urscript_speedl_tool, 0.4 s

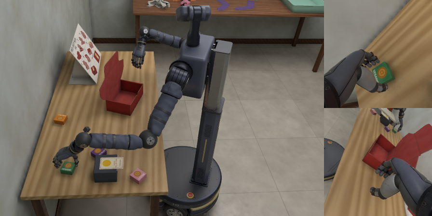R -99 1144 1895, -1 100 -2, -28 -3 -96, 43, tips 15 17 124, 21 76 125, 4 76 125, -13 77 122, -28 78 110. L -423 1244 1085, -1 100 -1, 99 1 -14, 67, tips 15 -5 124, 21 -87 125, 4 -88 125, -13 -88 122, -28 -84 109. Base. Camera 2069, 3 62 78, 100 -4 0

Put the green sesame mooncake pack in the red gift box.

speedl(in_tool([0.000, 0.000, 0.000, 0.00, 0.00, 0.00]), a=5) # right
rq_move(139) # right
set_thumb([0.000, 0.000, 0.000]) # right
set_index([0.000, 0.000, 0.000]) # right
set_middle([0.000, 0.000, 0.000]) # right
set_ring([0.000, 0.000, 0.000]) # right
set_little([0.000, 0.000, 0.000]) # right
speedl(in_tool([0.001, -0.002, 0.061, -0.02, 0.01, 0.00]), a=5) # left
rq_move(114) # left
set_thumb([0.000, -0.015, 0.000]) # left
set_index([0.000, 0.017, 0.000]) # left
set_middle([0.000, 0.020, 0.000]) # left
set_ring([0.000, 0.018, 0.000]) # left
set_little([0.001, 0.021, 0.000]) # left
set_base([0.000, 0.000, 0.000])
